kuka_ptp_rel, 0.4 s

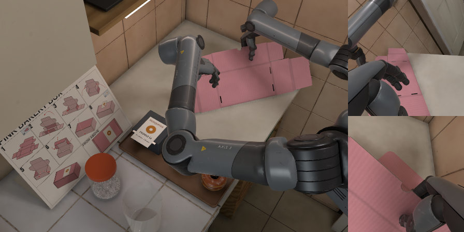R joints 54 14 -22 44 26 -81 30, 696 -187 1018, -43 6 -90, 88 -17 -43, 0, tips 16 41 121, 24 55 123, 6 55 123, -13 55 120. L joints 47 43 -38 86 93 -77 -61, 597 116 1097, 6 -4 -100, 12 99 -3, 67, tips 17 -5 123, 27 -88 125, 6 -89 124, -13 -40 67. Torso joints 850. Base. Camera -93 639 1995, 54 -32 -78, -51 -86 1

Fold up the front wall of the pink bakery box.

R: PTP_REL {A1 -10.49, A2 1.37, A3 4.14, A4 24.70, A5 -1.82, A6 -17.99, A7 3.47}
R: SET_middle({middle_x 0.0, middle_y -1.3, middle_z -0.8})
L: PTP_REL {A1 -0.13, A2 0.16, A3 0.04, A4 0.45, A5 -0.05, A6 0.05, A7 0.23}
L: GRIP(67.8)
